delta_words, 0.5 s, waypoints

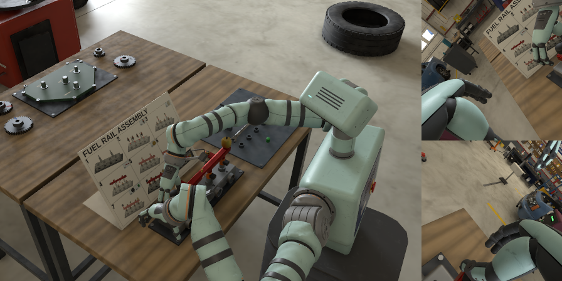R -95 1011 884, 1 100 -1, -45 -1 -89, 37, tips 33 16 103, 20 65 105, 6 65 105. L -98 895 681, 0 100 0, 87 0 -49, 81, tips 13 10 103, 18 -89 104, 3 -89 105. Base. Camera 1170, 2 66 75, 100 -3 0

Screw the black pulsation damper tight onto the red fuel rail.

R right 14 down 1 away 2 ccw 2 close 7t465507498i500500500m500500500 L left 4 down 1 away 3 tipaway 0 B500500500
